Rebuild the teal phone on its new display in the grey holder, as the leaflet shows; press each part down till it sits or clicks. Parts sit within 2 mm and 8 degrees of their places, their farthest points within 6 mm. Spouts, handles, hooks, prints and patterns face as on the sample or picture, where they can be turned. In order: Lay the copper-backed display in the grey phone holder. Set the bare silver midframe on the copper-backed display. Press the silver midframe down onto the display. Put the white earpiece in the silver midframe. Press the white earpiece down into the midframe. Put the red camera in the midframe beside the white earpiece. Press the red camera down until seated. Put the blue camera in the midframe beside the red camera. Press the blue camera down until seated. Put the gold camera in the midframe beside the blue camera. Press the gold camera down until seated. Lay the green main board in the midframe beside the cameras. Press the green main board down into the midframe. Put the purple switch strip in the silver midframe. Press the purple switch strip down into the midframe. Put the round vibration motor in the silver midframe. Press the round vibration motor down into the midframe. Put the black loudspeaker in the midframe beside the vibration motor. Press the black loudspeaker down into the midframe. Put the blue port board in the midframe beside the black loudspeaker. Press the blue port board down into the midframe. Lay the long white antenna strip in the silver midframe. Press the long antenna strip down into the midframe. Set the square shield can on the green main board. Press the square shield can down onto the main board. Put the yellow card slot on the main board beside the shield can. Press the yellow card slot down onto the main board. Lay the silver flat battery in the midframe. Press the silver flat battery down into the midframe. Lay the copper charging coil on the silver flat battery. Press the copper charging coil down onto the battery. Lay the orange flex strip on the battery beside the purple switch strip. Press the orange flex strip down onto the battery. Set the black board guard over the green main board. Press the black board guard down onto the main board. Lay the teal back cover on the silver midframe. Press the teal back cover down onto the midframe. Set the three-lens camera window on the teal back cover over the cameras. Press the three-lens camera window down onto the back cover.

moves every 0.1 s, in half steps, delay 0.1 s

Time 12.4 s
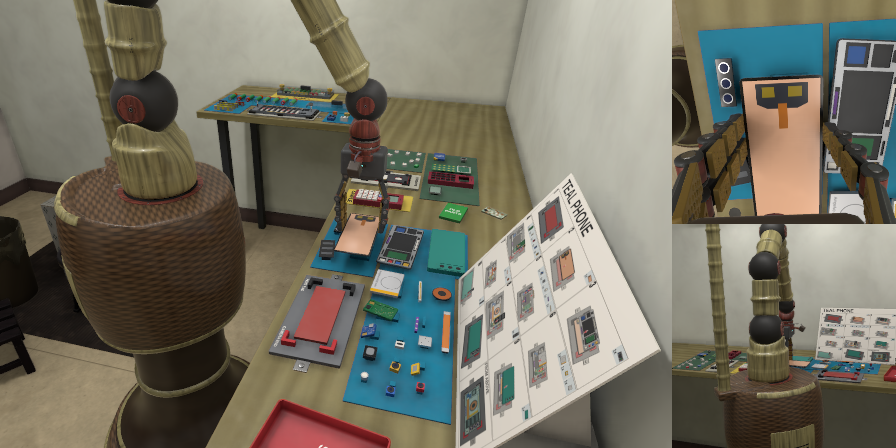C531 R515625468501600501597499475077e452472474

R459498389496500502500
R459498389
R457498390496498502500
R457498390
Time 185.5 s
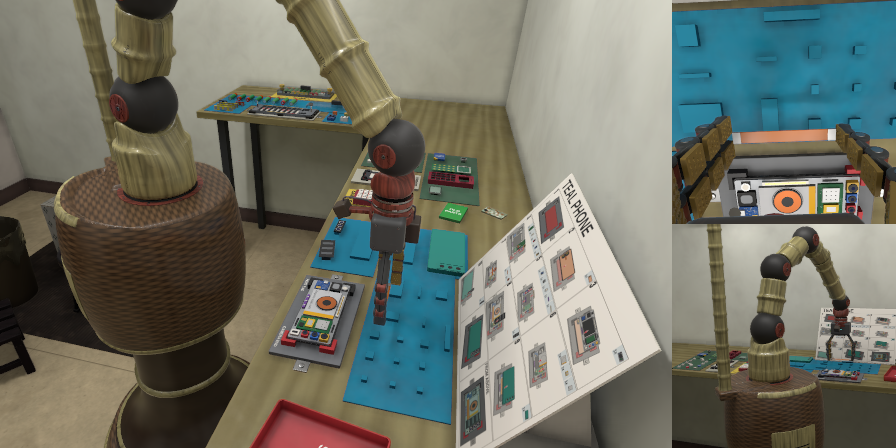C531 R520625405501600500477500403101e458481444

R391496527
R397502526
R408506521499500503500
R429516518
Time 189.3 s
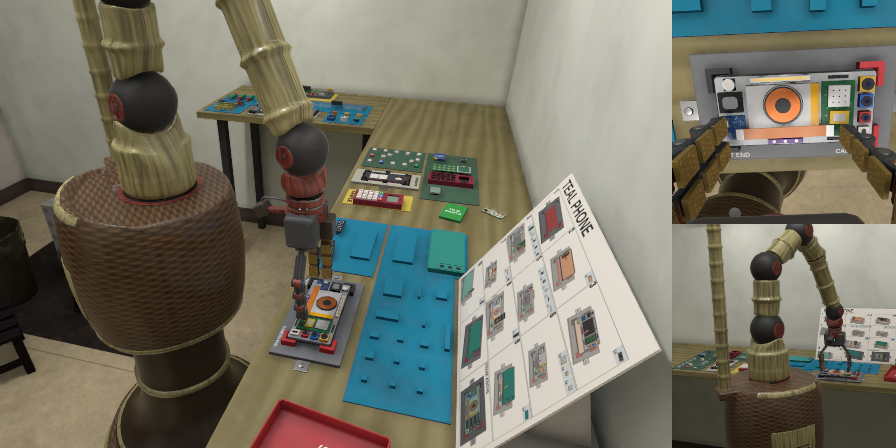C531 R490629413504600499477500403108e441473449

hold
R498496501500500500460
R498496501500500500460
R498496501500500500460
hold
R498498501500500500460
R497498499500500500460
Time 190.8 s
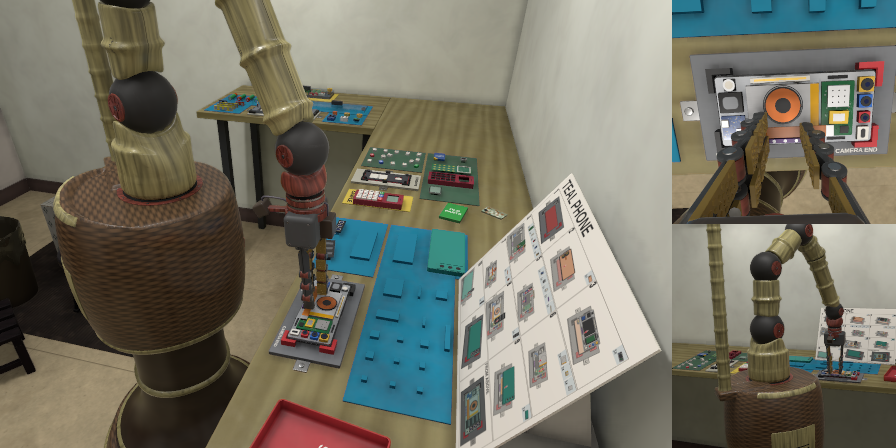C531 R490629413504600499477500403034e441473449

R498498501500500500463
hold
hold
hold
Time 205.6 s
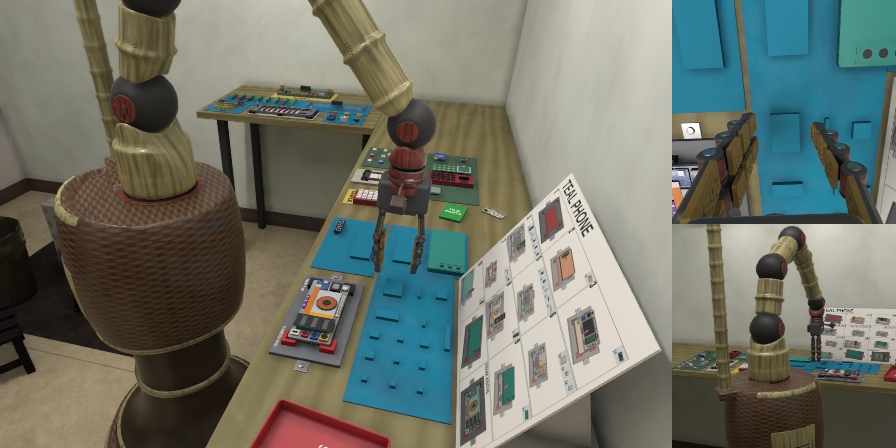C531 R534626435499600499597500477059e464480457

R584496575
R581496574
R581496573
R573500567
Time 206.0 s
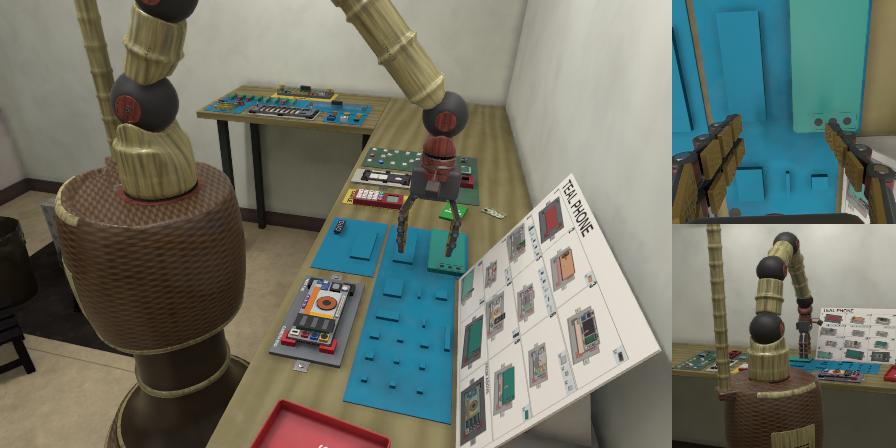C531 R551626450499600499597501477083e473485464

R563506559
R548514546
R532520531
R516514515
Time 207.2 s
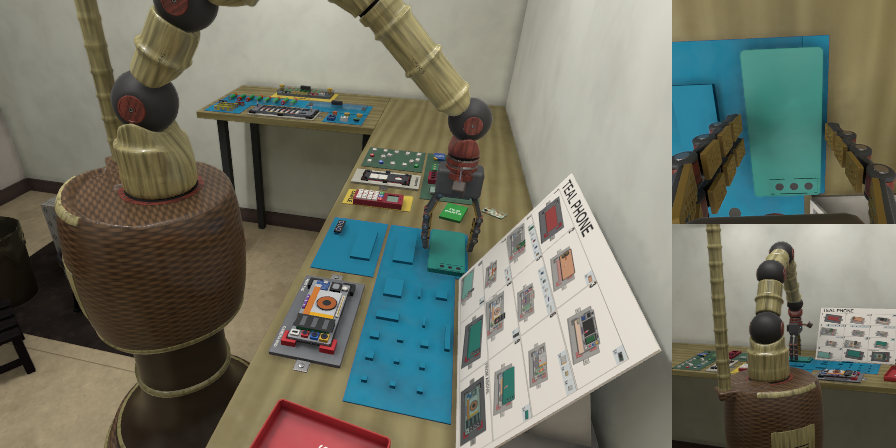C531 R565633462499600500597500477083e484495470

R498510501
hold
R496498500
hold
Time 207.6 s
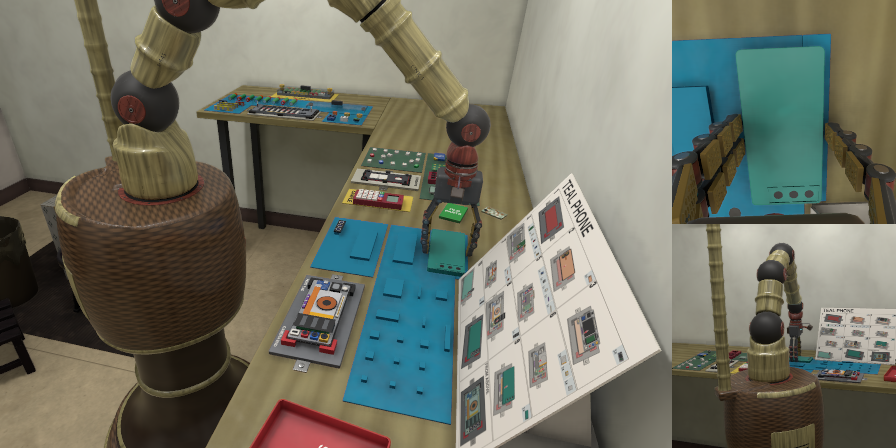C531 R565635462500600500597500477083e485496470

hold
R498496501500500500490
hold
hold
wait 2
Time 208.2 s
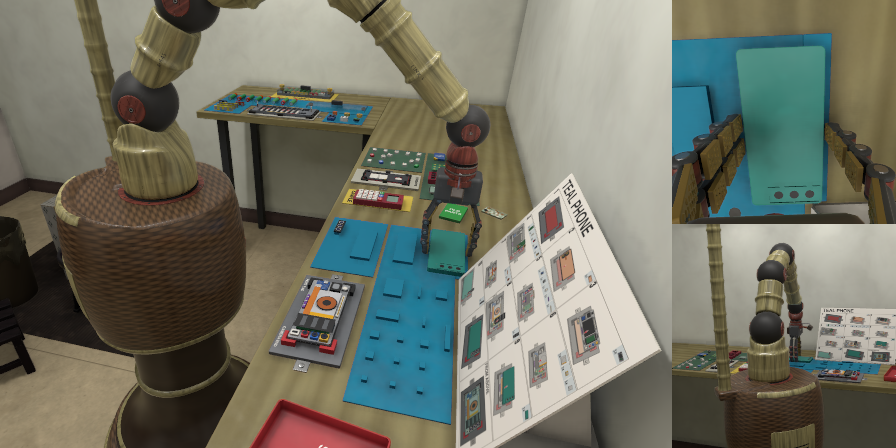C531 R565636462500600500597500477081e485496470

hold
hold
hold
R496484502
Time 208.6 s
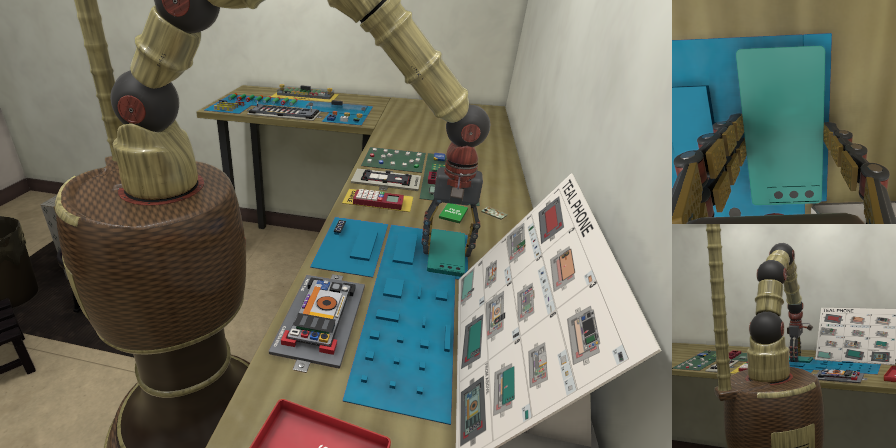C531 R565636462500600500597500477077e485496470

R496464500
R485442492
R467434476
R442446457
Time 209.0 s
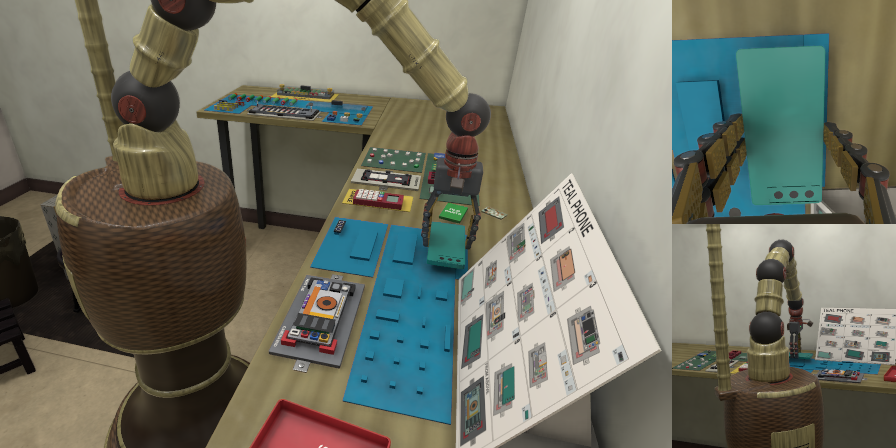C531 R563628461501600500597499477077e482493470

R422470442
R409490434
R408496431
R408496431
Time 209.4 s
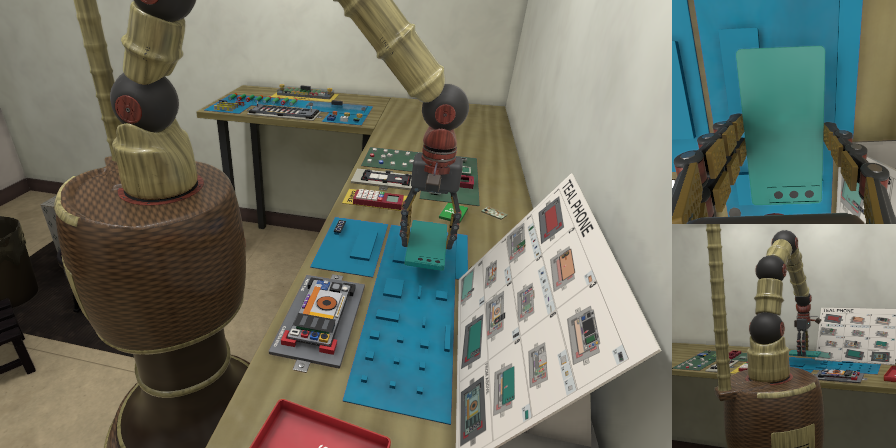C531 R550623451501600501597499477077e472484465

R408496431
R409496432
R408496431
R408496431
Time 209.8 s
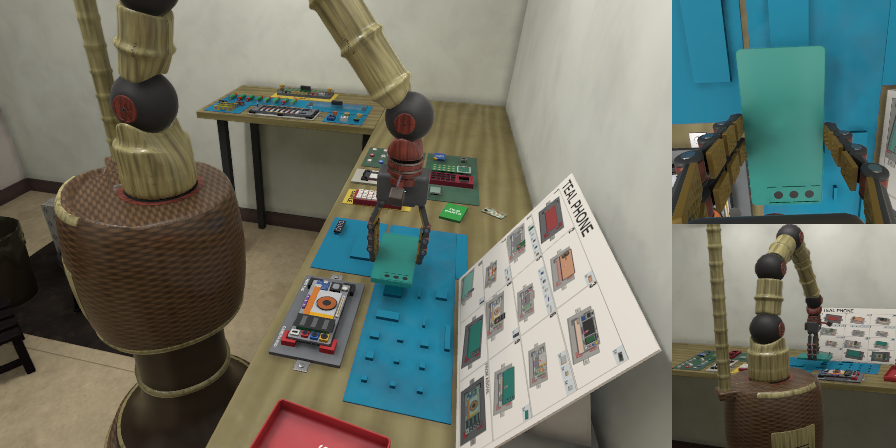C531 R530623435501600501597499477077e462478459

R408496431
R409496432
R409496432
R412500435
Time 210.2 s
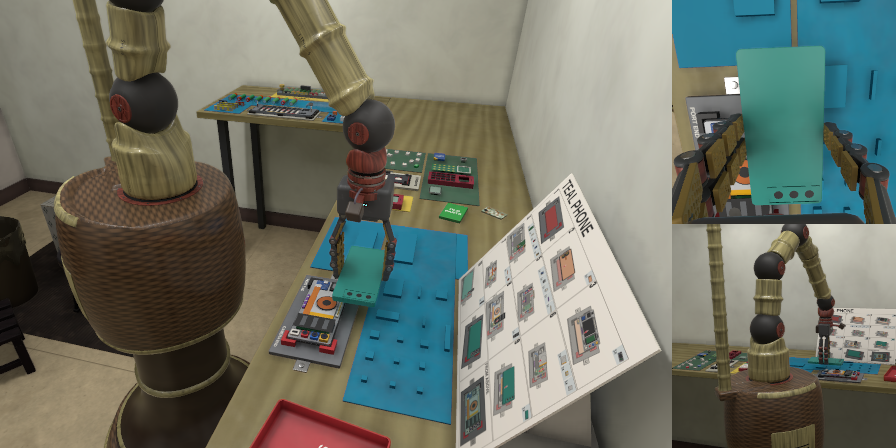C531 R511623422501600501597499477077e452474454

R421502440
R435512451
R454522464
R473524480
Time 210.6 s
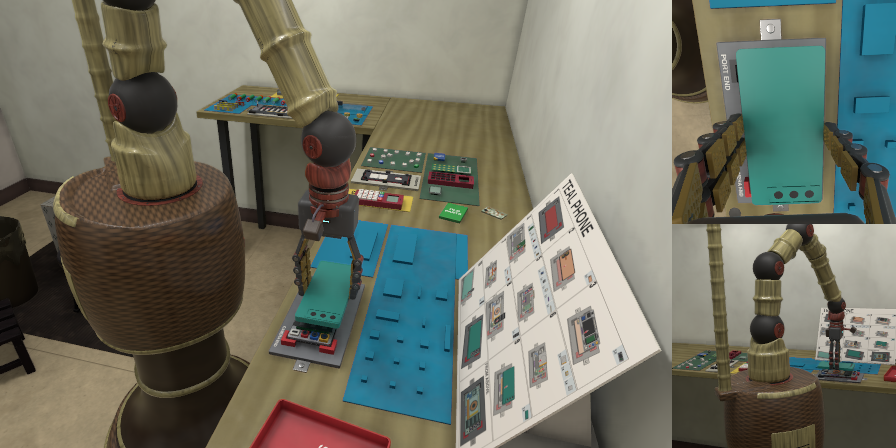C531 R497625410501600501597499477077e444473449

R488512493
R495500498498500501500
hold
R498496501
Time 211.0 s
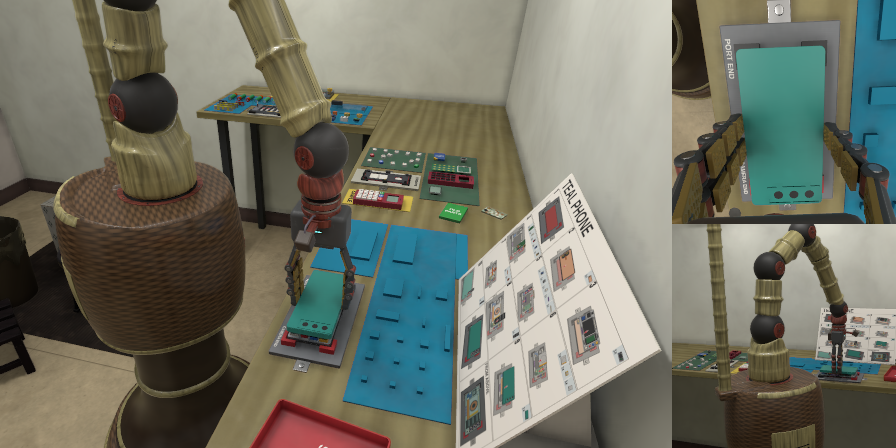C531 R495628409500600500597500477077e445474446

hold
R498502501
R498508501
R497512499
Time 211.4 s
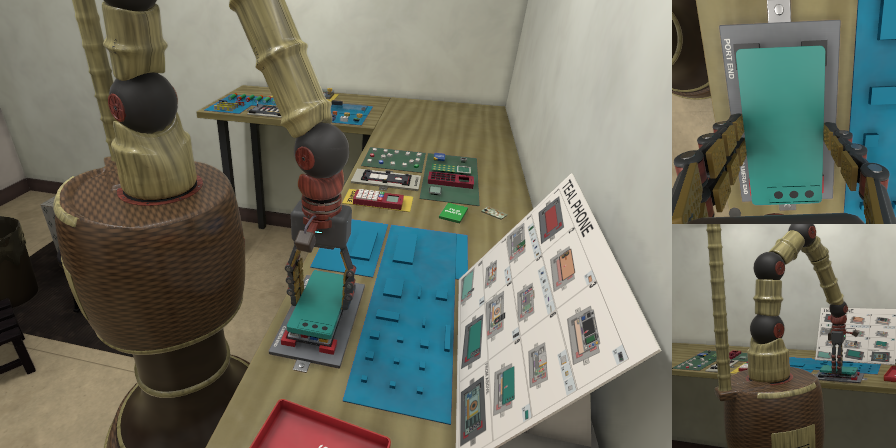C531 R495628409500600500597500477077e445474446

R497510499499500498500
R497508499
R498506501
hold
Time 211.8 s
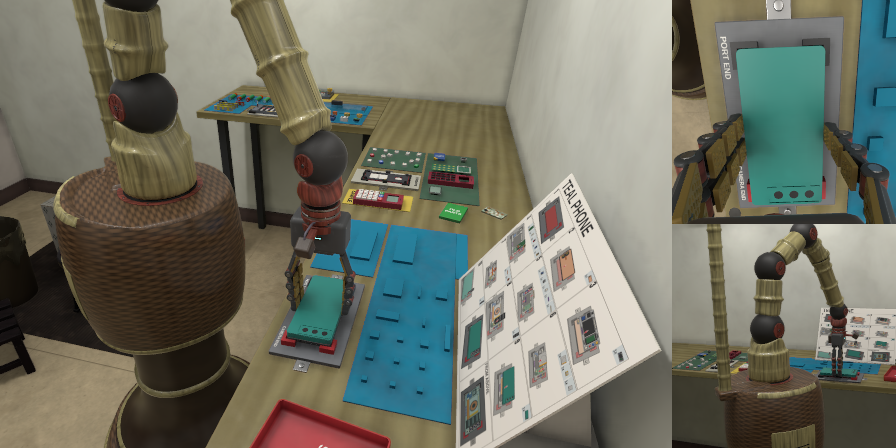C531 R495631408500600500597500477077e446476445

hold
R498498501500500500510
R498496501500500500507
hold
hold
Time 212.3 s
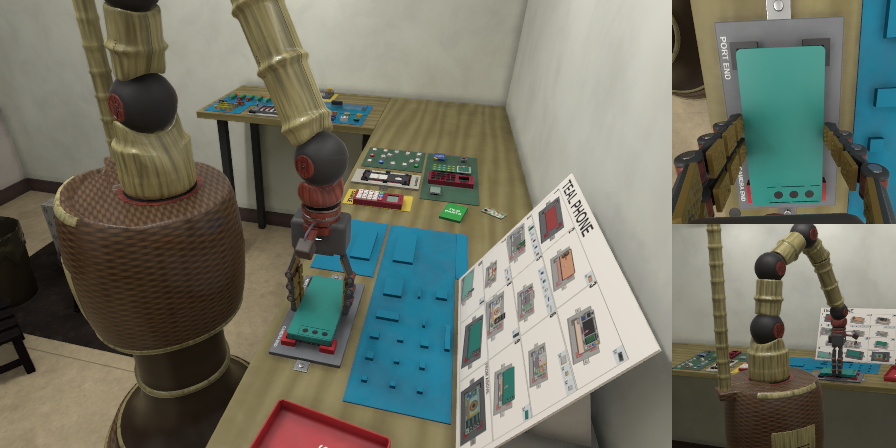C531 R495631408500600500597500477077e447476445

hold
R498494501
R498486501
R496476502
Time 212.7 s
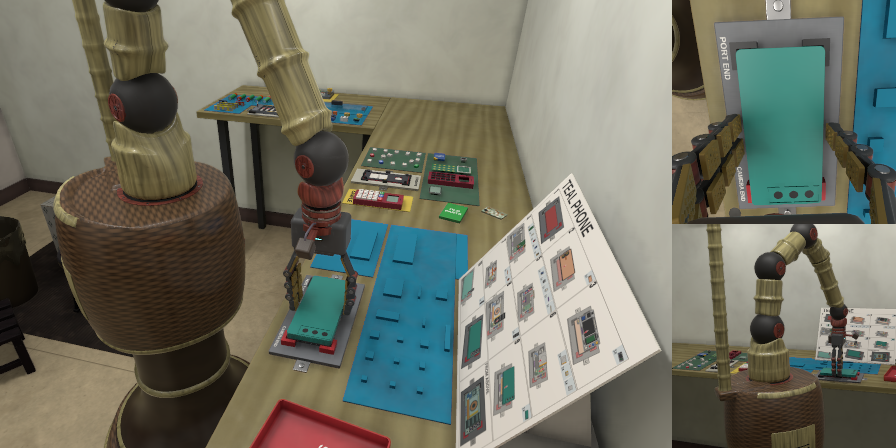C531 R495631408500600500597500477084e446476445

R496478502
hold
hold
hold
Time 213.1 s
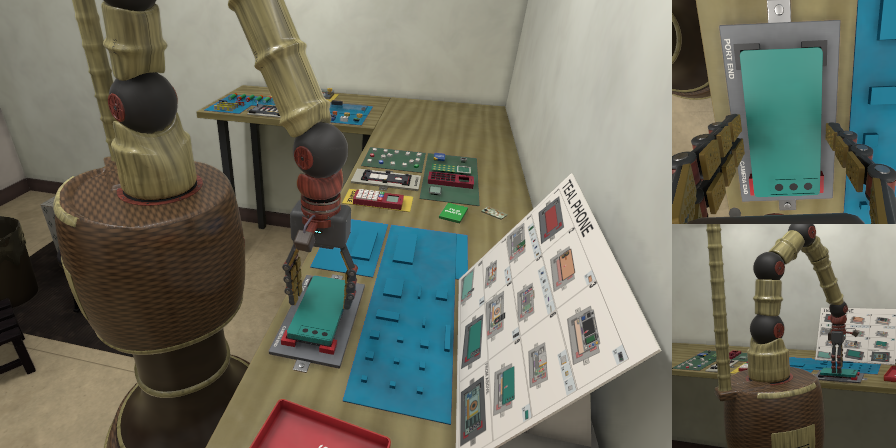C531 R495628409500600500597500477084e445474446

hold
R498498501499500498460
R498498501499500498460
R496496502500500500460
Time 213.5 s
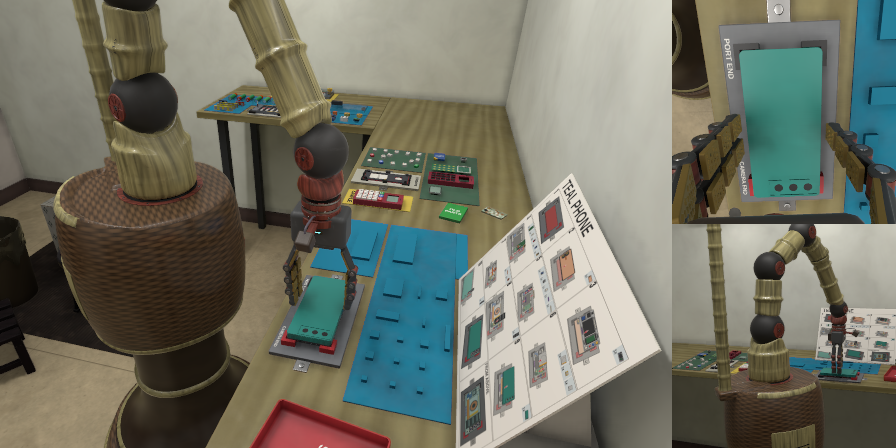C531 R495628408500600500597500477084e445474446

hold
hold
R498498501500500500460
R497498499500500500460
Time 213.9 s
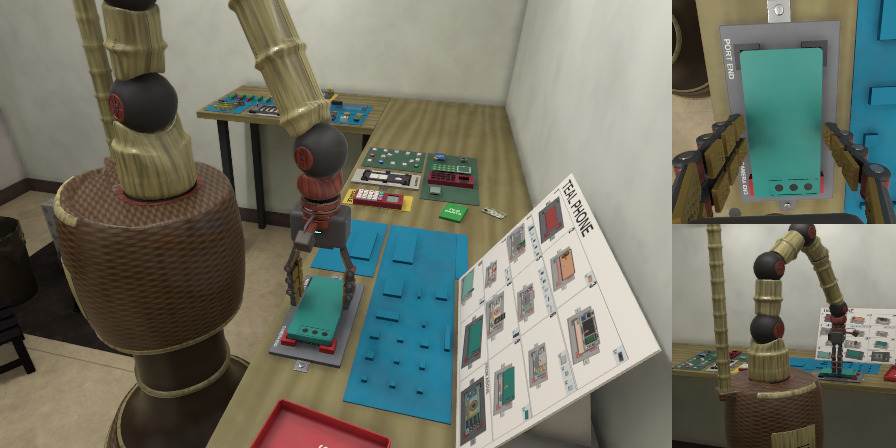C531 R495628409500600500597500477075e445474446

R497498499500500500460
R498496501500500500460
R498496501500500500460
R498496501499500498460
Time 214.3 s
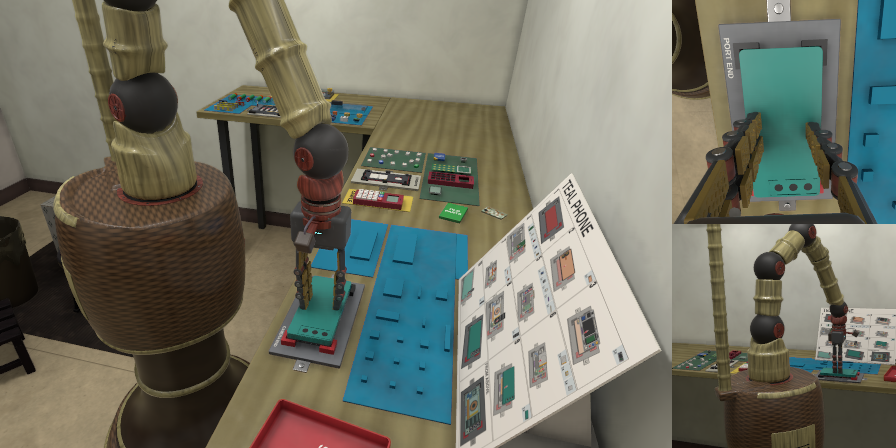C531 R495628408500600500597500477040e445474446

hold
hold
hold
hold
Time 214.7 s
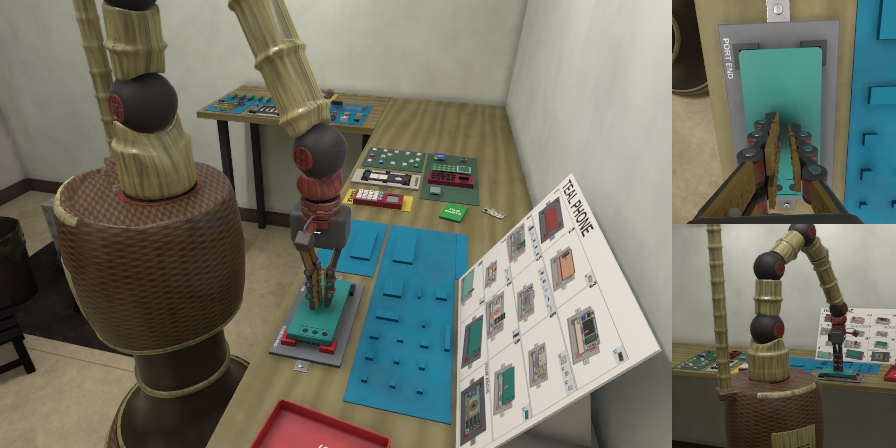C531 R495628408501600500597499477004e445474446

hold
hold
R497498499
R497502499501502502500
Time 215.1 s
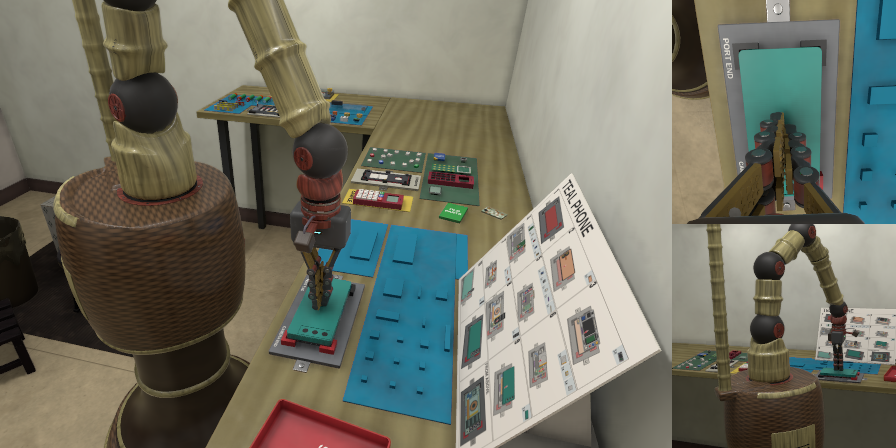C531 R495628408501600500597499477000e445474446

R497506499
R496514502500500500500
R493526503
R490536507
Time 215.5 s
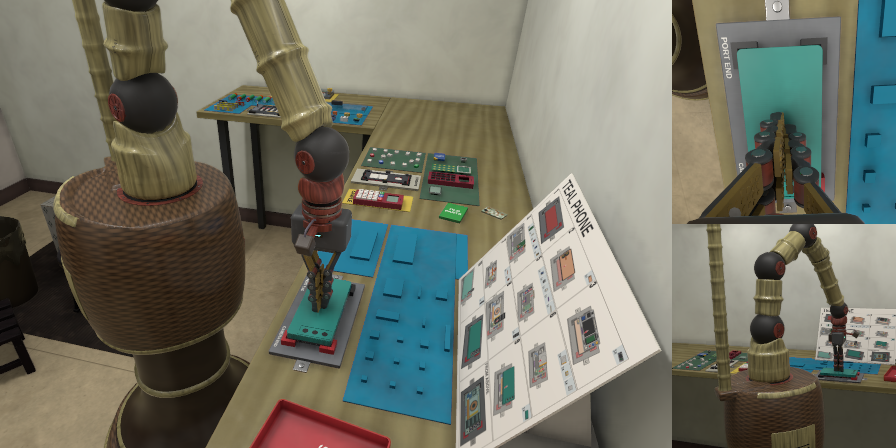C531 R495629408500600500597500476000e446475445

R488546508
R488546508
R490540507
R492528506
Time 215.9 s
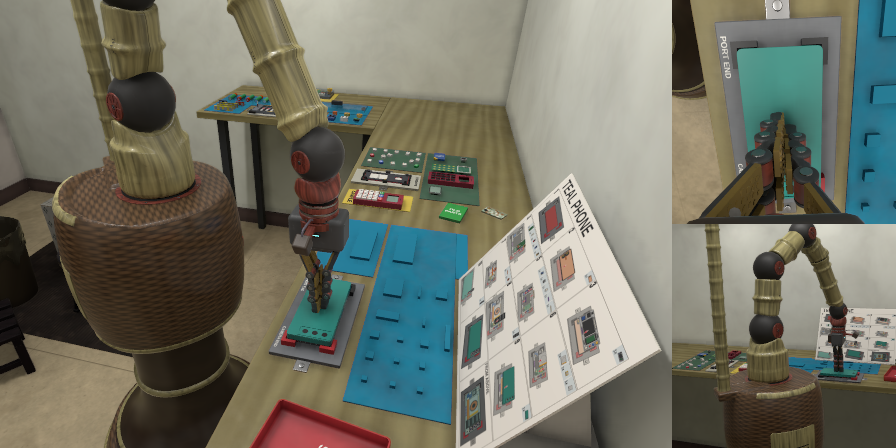C531 R494630408502600499597498476000e446476445

R496508502
R498500501
R498498501
hold
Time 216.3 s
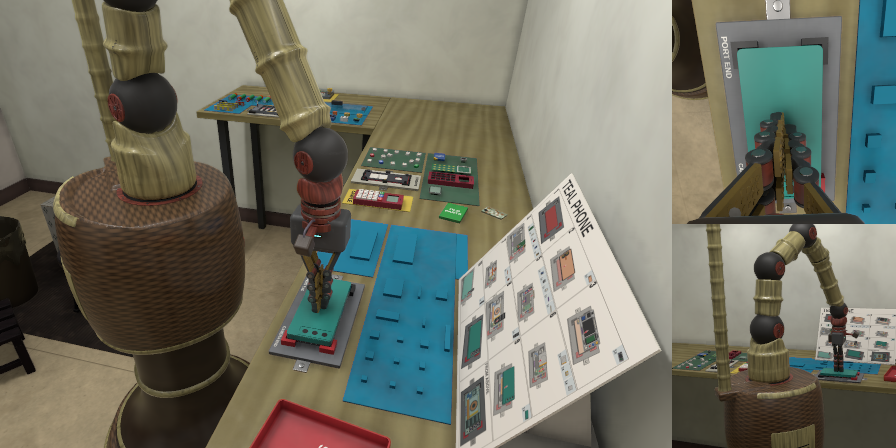C531 R495630408500600500597500476000e446475445

hold
R500484524500500500518
R504472551
R509474584
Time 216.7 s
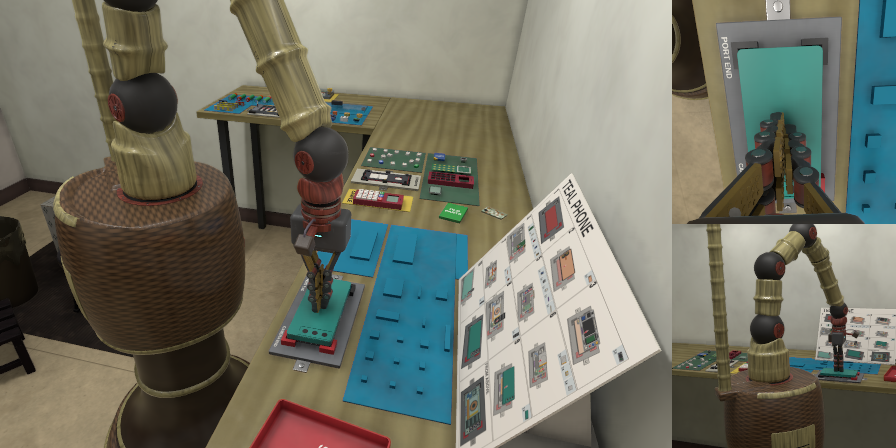C531 R495629409500600500597500476000e445475446

R508486607
R509496617500502500500
R512498616
R512498616
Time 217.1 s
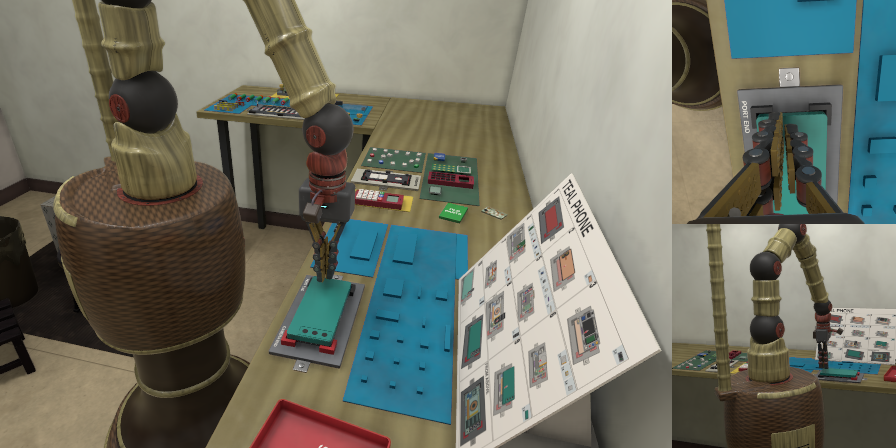C531 R497626429500600499597500476005e444471457

R511498618
R511496618
R511498618
R511498618504502498500
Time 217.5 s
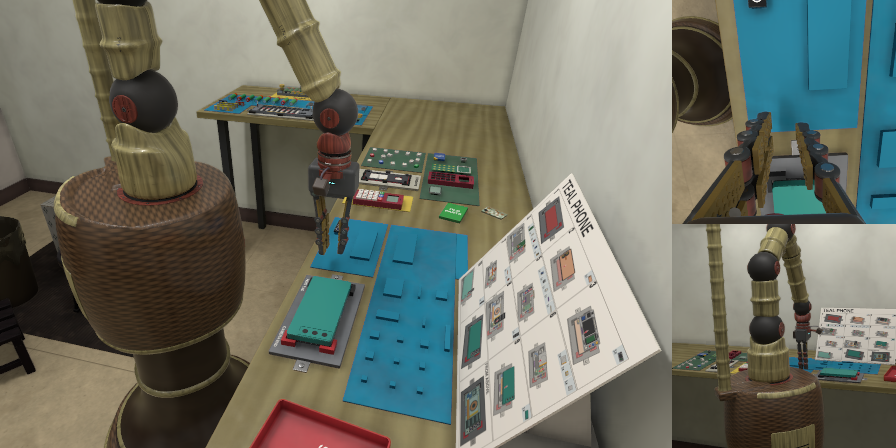C531 R500626452500600498597500476024e444469468

R511498617
R509498608
R507504596
R506512574
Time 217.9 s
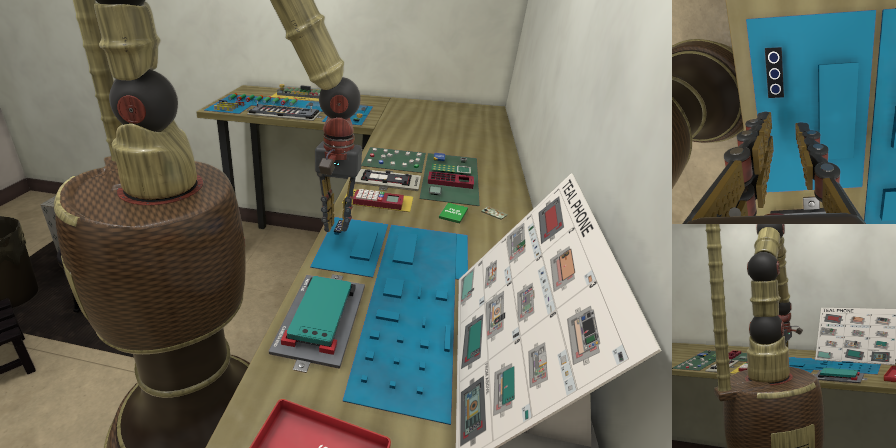C531 R502626475500600498597499475024e445469477

R505520553
R502516528
R501506511
hold
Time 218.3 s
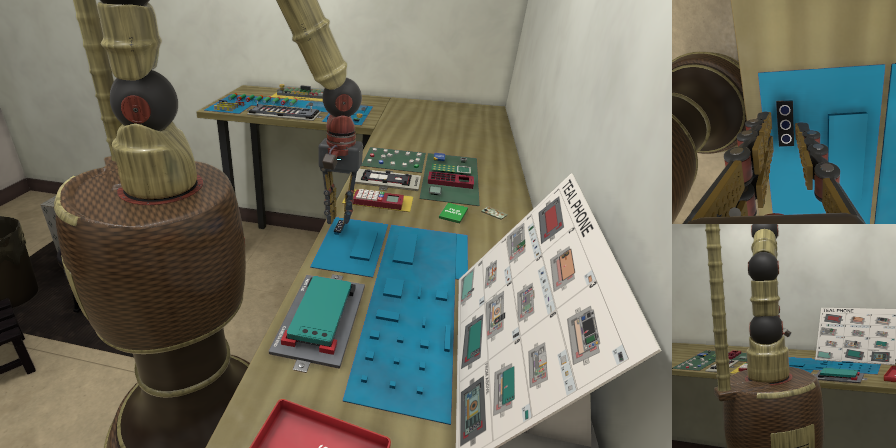C531 R504630486500600499597500475024e448471482

hold
hold
hold
hold
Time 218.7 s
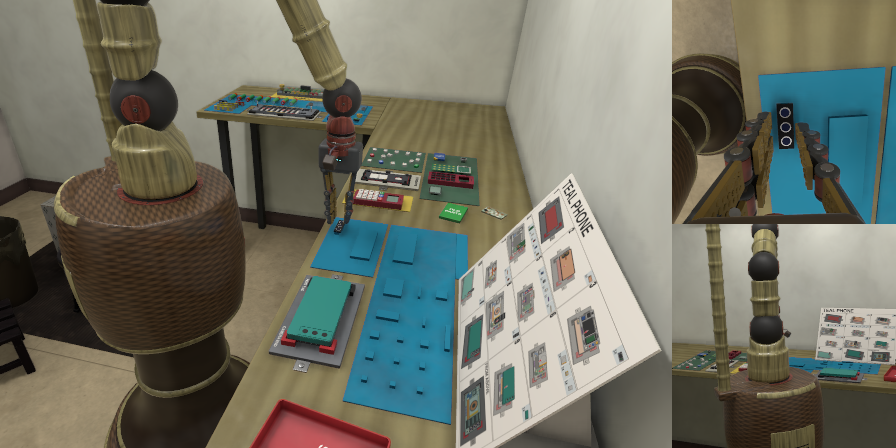C531 R504630486500600500597500475024e448471482

R501498497
hold
hold
hold
R498506501
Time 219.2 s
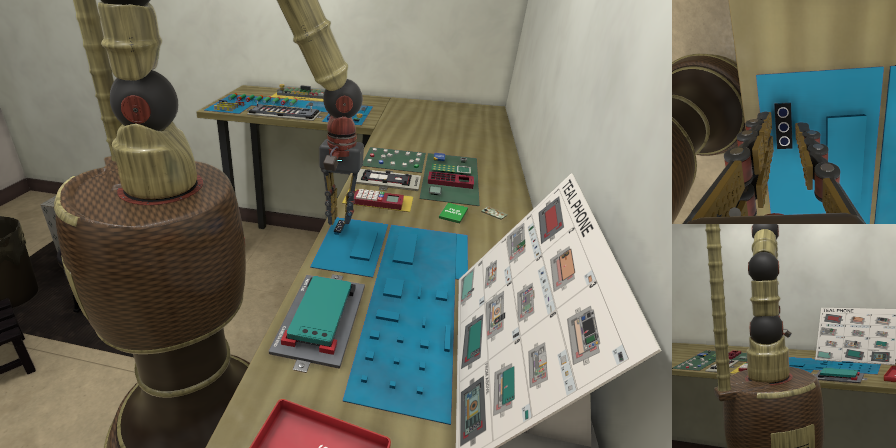C531 R504630486500600500597500475024e448471482

R498514501
R498518501
R497514499
R497508499
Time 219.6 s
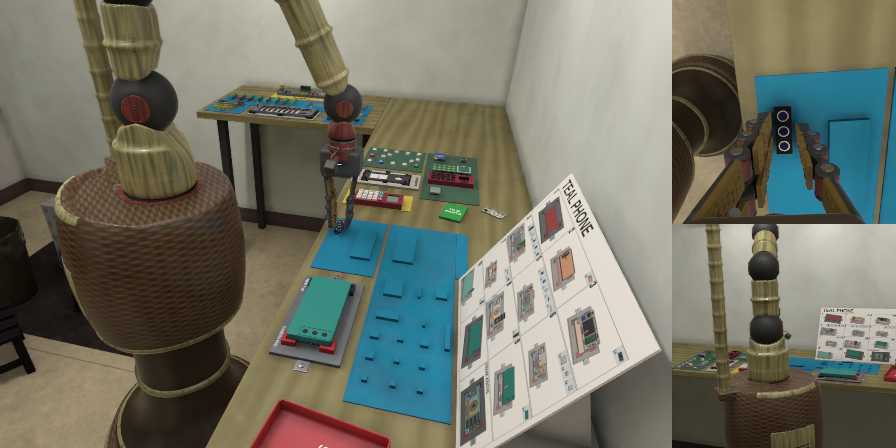C531 R504633486500600500597500475024e450473482

hold
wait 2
R497496499500500500489
hold
hold
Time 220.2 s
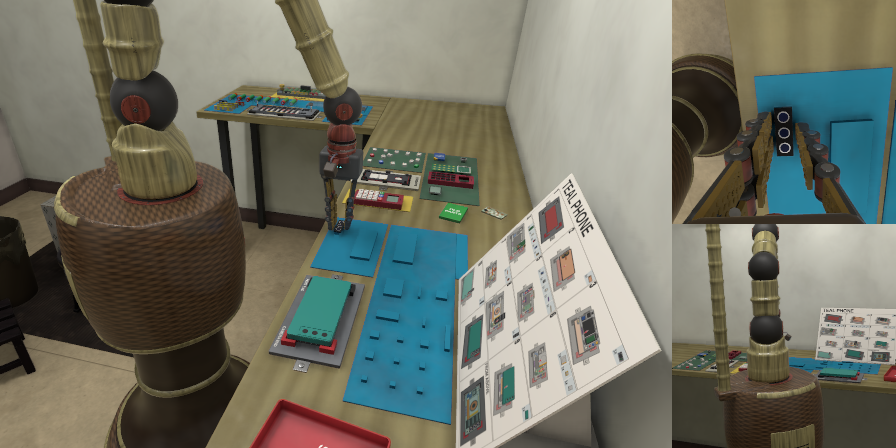C531 R504634486500600500597500475024e451474482

hold
hold
R498498501
hold
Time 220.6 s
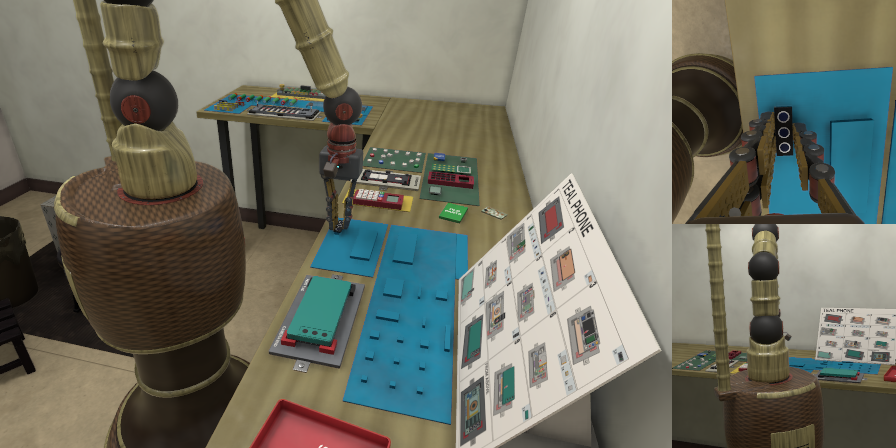C531 R504634486500600500597500475017e451473482

hold
R499486498
R497464495
R497452475502510499500
R490456445500526500500
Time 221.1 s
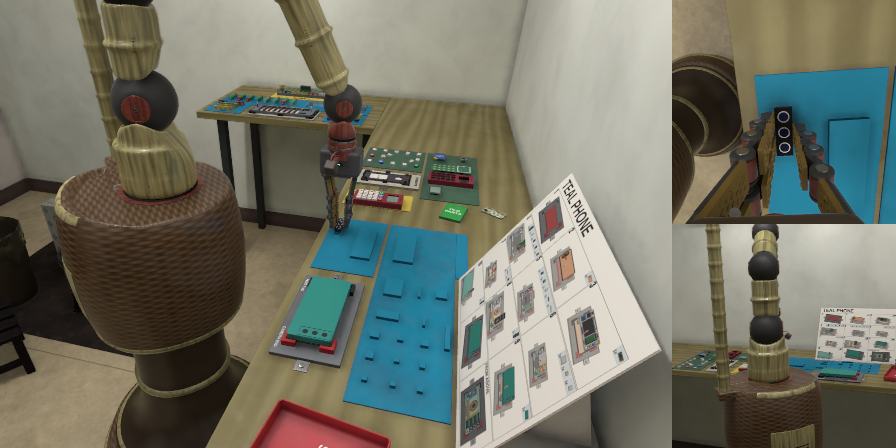C531 R504631486500600500597500475017e449472482

R489472415500542500500
R486486394498550501500
R485496383498556501500
R485498379498558501500
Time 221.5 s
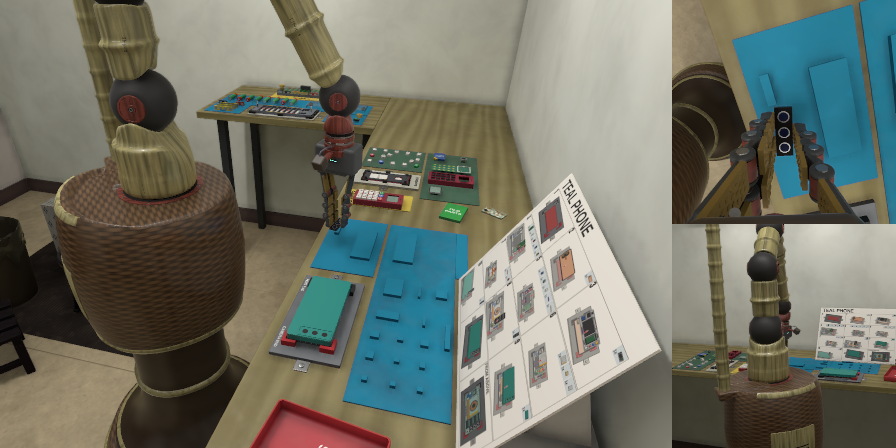C531 R502625471501600501588500452017e444468475

R483498380498558501500
R484498382498558501500
R484500382496558502500
R484498382496558502500
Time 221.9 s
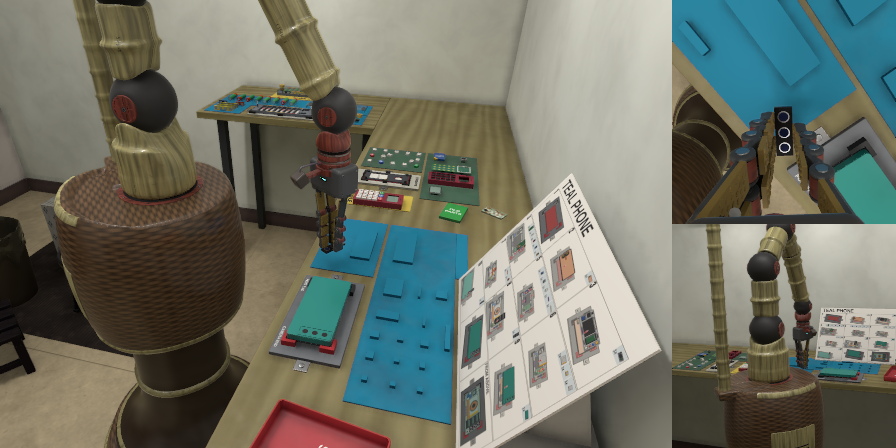C531 R499625447501600501562501422017e443469465

R482498382496558502500
R484498382498558501500
R484498382498558501500
R486498381498558501500
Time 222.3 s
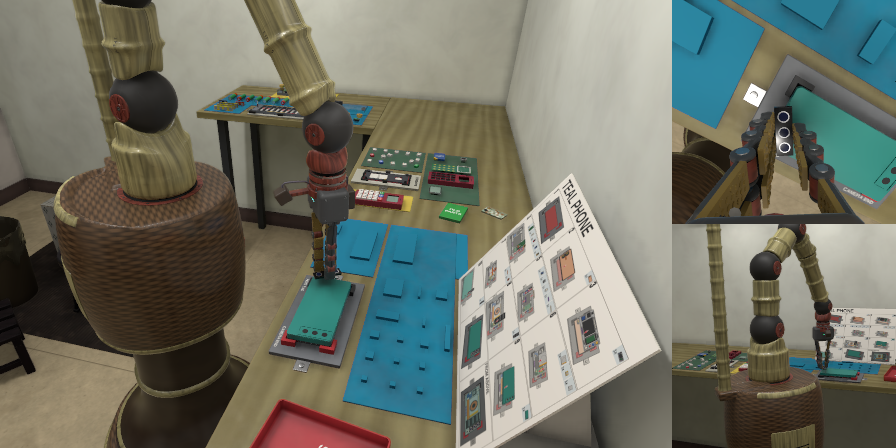C531 R497625424500600501527501404017e443471454

R484498386496554502500
R485500397496550502500
R488502413496540502500
R490506432498526501500
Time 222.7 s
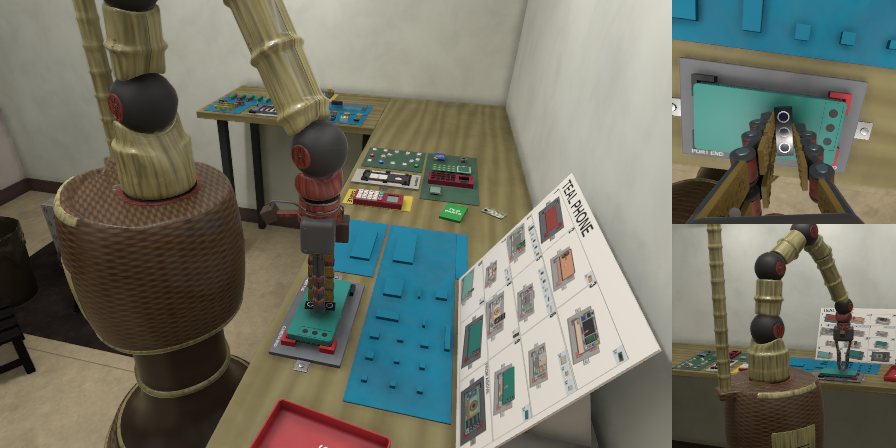C531 R494625401500600501490501401017e444474443

R492508455498514501500
R496504478
hold
hold
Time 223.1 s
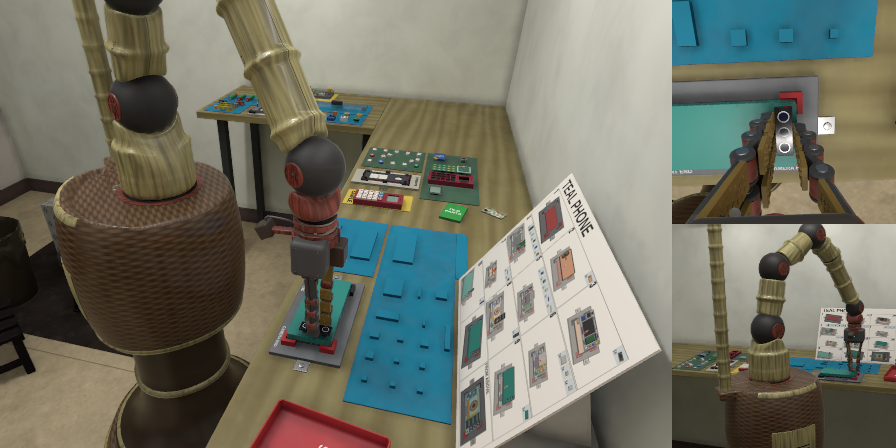C531 R493627391499600500477500403017e445477437

hold
hold
hold
R496502500499500498500
R496508500
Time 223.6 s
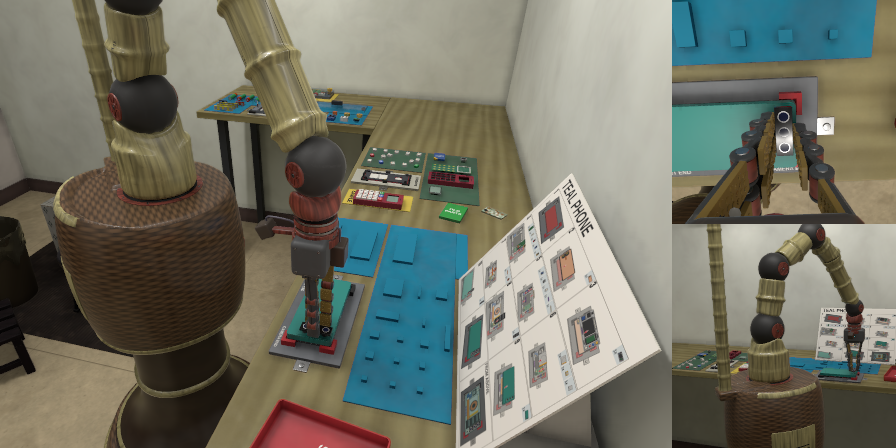C531 R493627391499600500477500403017e445477437

R496510502
R498506501
hold
R498502501
